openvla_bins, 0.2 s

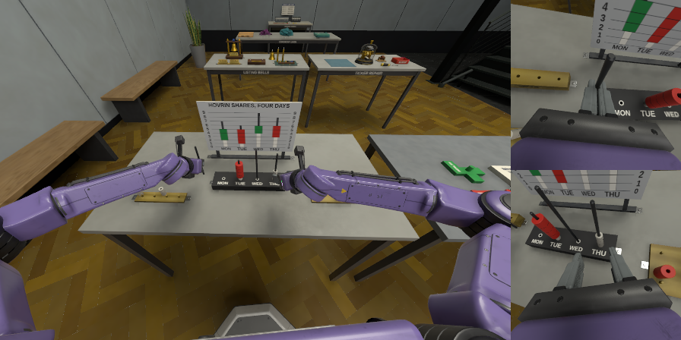R 101 24 633, -25 -4 97, 94 -24 23, 48. L -228 -29 701, 9 -12 99, 99 9 -8, 6. Base. Head -4 46. Camera 610, 0 -69 -72

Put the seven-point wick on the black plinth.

163 133 122 128 125 125 130 129 128 128 128 128 128 1 128 128 128 128 128
